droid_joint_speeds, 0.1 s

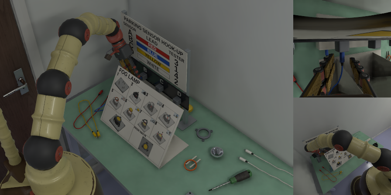R joints -36 47 14 64 -27 67 46, 668 314 169, 11 -44 -89, 3 -90 44, 40. Torso joints 280. Camera -228 -933 1496, 44 57 -69, 77 -64 -4

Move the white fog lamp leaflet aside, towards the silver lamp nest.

[-0.09, -0.11, -0.04, 0.03, 0.04, 0.14, 0.01, 0.69, 0.000]
